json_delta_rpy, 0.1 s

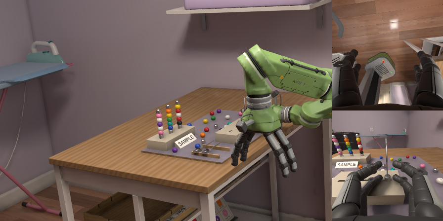R 488 -288 71, 90 -42 -7, -43 -90 0, 22, tips 18 -19 147, 18 19 146, -18 19 147, -18 -21 147. L 409 435 157, 0 0 -100, 84 -54 0, 126, tips 18 74 147, 18 -74 147, -18 -74 147, -18 74 147. Base. Camera 350 1729 676, 21 -94 -27, -98 -19 -11

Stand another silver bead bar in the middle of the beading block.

{"right": {"position": {"x": 1.0, "y": 11.6, "z": 11.4}, "rotation": {"roll": 3.2, "pitch": 0.6, "yaw": -2.8}, "grip": 0.18, "ring": {"ring_x": 0.0, "ring_y": 1.1, "ring_z": 0.2}}}
